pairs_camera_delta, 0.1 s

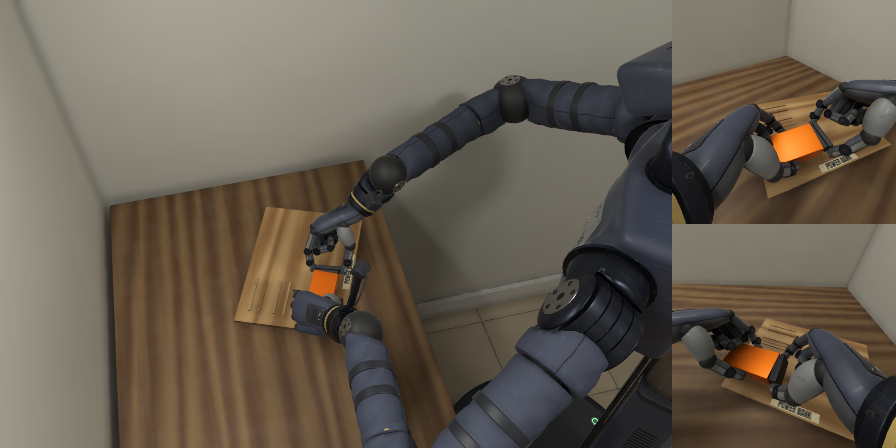R -16 85 1368, -5 94 33, -99 -9 10, 28, tips 15 17 124, 15 76 125, 6 45 63, -10 43 56, -22 42 51. L -32 143 1336, 14 -3 99, 98 16 -13, 29, tips 15 -16 124, 15 -74 125, 6 -45 63, -10 -42 56, -22 -42 51. Base. Camera 1192, -1 -63 -78

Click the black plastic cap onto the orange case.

R: position x=-2 y=+0 z=+0 rotation rx=-6.0 ry=-0.4 rz=+1.1 grip=-15 thumb thumb_x=+2 thumb_y=+23 thumb_z=-5 index index_x=+3 index_y=-23 index_z=-5 middle middle_x=+0 middle_y=+0 middle_z=+0 ring ring_x=+0 ring_y=+0 ring_z=+0 little little_x=+0 little_y=+0 little_z=+0 | L: position x=+0 y=+0 z=+0 grip=-15 thumb thumb_x=+2 thumb_y=-23 thumb_z=-5 index index_x=+3 index_y=+22 index_z=-5 middle middle_x=+0 middle_y=+0 middle_z=+0 ring ring_x=+0 ring_y=+0 ring_z=+0 little little_x=+0 little_y=+0 little_z=+0 | base forward=+0 left=+0 turn_left=+0.0
